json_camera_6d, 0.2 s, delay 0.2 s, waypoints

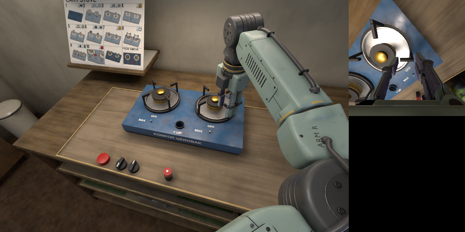R 177 -34 573, 7 67 74, 48 63 -62, 41. Base. Camera 554, -8 -67 -74
{"arm": {"position": [0.177, -0.034, 0.573], "rotation": [0.876, -0.397, 0.273, 0.476, 0.626, -0.618], "gripper": 0.041}, "base": [0.000, 0.000, 0.000]}

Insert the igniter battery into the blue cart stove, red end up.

{"arm": {"position": [0.176, -0.039, 0.566], "rotation": [0.876, -0.398, 0.272, 0.476, 0.627, -0.616], "gripper": 0.043}, "base": [0.000, 0.000, 0.000]}
